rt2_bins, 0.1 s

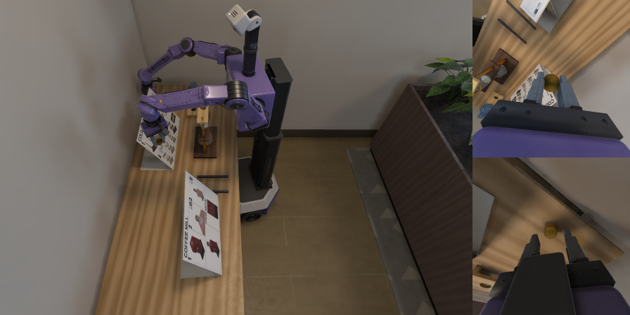R 589 -439 771, 0 0 -100, 56 -83 0, 50. L 526 272 1142, 0 0 -100, 94 34 0, 29. Base. Camera 416 1130 2109, -17 -58 -80, -97 23 4

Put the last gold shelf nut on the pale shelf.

0 128 128 121 128 128 128 119 128 128 128 128 128 128 205 128 128 128
